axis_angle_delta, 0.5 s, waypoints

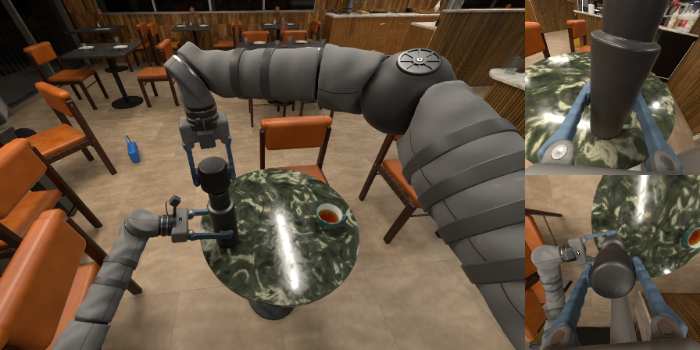R 503 157 309, 0 0 -100, 35 -94 0, 75. L 504 152 98, 30 -92 -26, -95 -31 0, 75. Camera 103 6 683, 74 5 -67, 7 -100 0

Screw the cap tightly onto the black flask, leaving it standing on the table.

right position: 0.0 0.0 -1.6; rotation: 0.00 0.00 1.00 3.9; gripper: 6.5
left position: 0.0 0.0 0.1; gripper: 6.6
